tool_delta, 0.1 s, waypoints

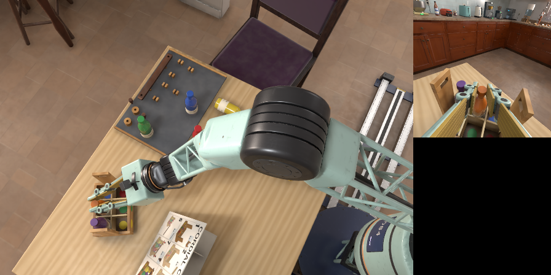R -355 1112 170, -81 55 -21, -25 0 97, 23. Base. Camera 1276, 0 94 33, 100 0 0

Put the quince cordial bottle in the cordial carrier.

R500500499500499500510 B500500500
